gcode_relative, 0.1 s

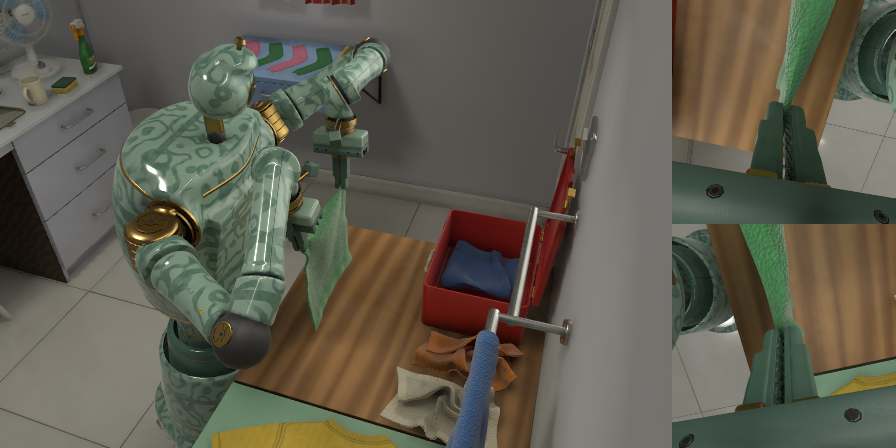R 351 -121 271, 5 24 -97, 100 -2 5, 3. L 359 101 274, 4 -18 -98, -100 2 -5, 4. Base. Camera 752 -948 1026, -29 74 -61, 94 34 -4

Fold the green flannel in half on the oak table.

T1 G91 G1 X0.0 Y0.0 Z0.0 A0.0 B0.0 C0.0 S3.5
T2 G91 G1 X0.0 Y0.0 Z0.0 A0.0 B0.0 C0.0 S3.4
